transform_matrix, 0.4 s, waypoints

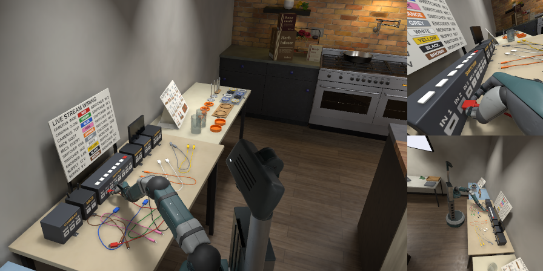R 513 -679 902, 82 -24 -52, -32 -94 -8, 6, tips 14 32 124, 15 61 125, 7 45 62. Base. Camera 131 782 2043, -6 -88 -48, -100 5 3
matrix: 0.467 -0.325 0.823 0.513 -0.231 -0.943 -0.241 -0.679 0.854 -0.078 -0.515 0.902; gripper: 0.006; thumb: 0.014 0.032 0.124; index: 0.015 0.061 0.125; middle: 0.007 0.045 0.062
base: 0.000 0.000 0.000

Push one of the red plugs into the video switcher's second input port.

matrix: 0.492 -0.290 0.821 0.525 -0.141 -0.957 -0.253 -0.680 0.859 0.009 -0.512 0.901; gripper: 0.000; thumb: 0.018 0.058 0.113; index: 0.021 0.035 0.113
base: 0.000 0.000 0.001
